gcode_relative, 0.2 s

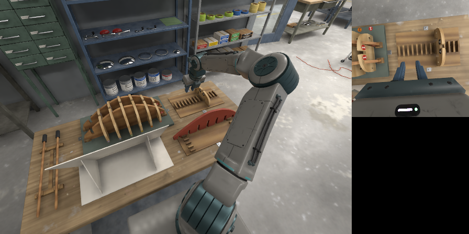R 639 -255 1033, 35 1 -94, 2 -100 0, 28. Base. Camera -4 118 1609, 62 -28 -74, -41 -91 0

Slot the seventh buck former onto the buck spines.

G91 G1 X-2.2 Y-46.3 Z-5.6
